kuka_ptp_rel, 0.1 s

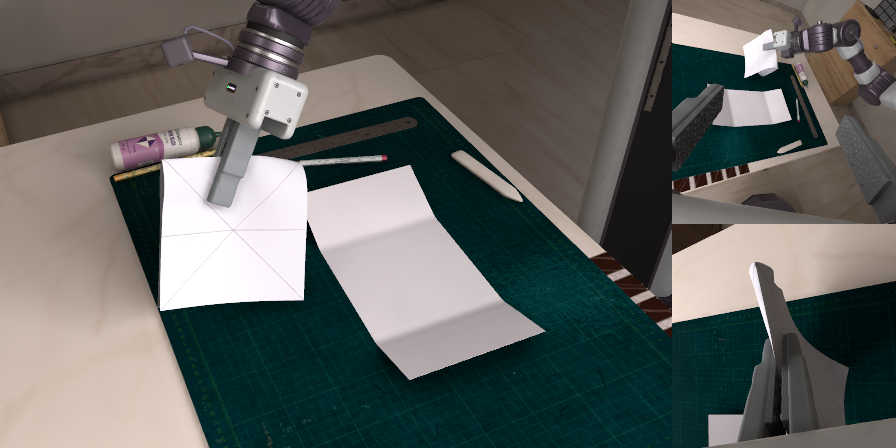R joints 25 46 -7 89 -60 -52 -67, 609 -457 119, 61 -17 -78, -58 -76 -28, 2. L joints 62 41 -39 116 -62 11 -83, 492 10 388, 12 -91 -40, -92 -25 30, 104. Torso joints 742. Camera 1102 -154 583, -71 -26 -65, -33 94 -1

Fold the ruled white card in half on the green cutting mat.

R: PTP_REL {A1 0.99, A2 0.08, A3 1.35, A4 -1.06, A5 -2.49, A6 2.10, A7 1.83}
R: GRIP(4.6)
